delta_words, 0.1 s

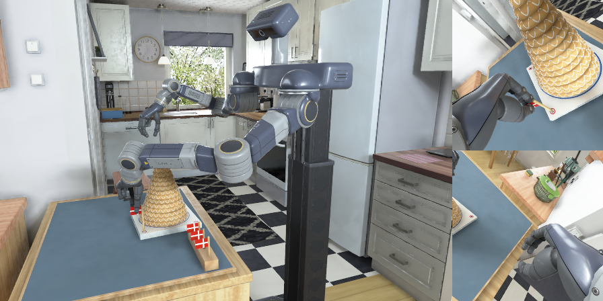R -337 257 1456, -1 100 0, -85 -1 -52, 23, tips 15 28 124, 24 66 125, 6 65 125, -10 40 66, -22 39 60. L -300 433 1029, 0 100 0, 41 0 -91, 0, tips 15 -42 124, 24 -51 126, 6 -54 125, -10 -42 56, -22 -42 51. Base. Camera 547, 0 22 97, 100 1 0

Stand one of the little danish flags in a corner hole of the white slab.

R right 0 close 1t500500500m500500500r500500499l500500500 L right 1 down 6 away 1 tipaway 0t503480492i497511495m499509495r500500500l500500500 B500500500
